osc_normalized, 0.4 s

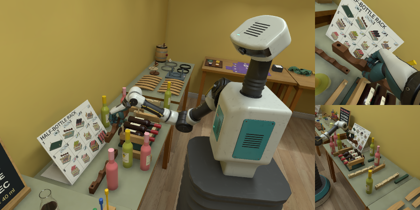R 530 -365 200, -2 9 -100, 100 -3 -2, 18, tips 16 30 124, 21 64 126, 4 62 125, -13 60 122, -28 59 109. Base. Camera 276 620 902, 2 -88 -48, -100 -7 7

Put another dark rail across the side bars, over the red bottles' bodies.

[-0.154, -0.557, 0.032, 0.057, -0.002, -0.035, 0.92, -0.008, 0.000, 0.000, 0.000, 0.000, 0.000, 0.000, 0.000, 0.000, 0.000, 0.000, 0.000, 0.000, 0.000, 0.000, 0.000, 0.000, 0.000]
